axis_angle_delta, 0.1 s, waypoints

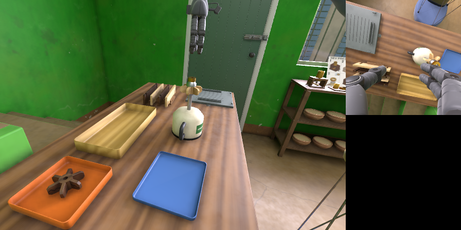R 781 -218 346, -1 1 -100, -30 95 1, 85, tips 0 -55 177, 15 53 178, -15 53 178. Camera 586 527 394, 32 -84 -45, -93 -38 5

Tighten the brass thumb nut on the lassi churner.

done
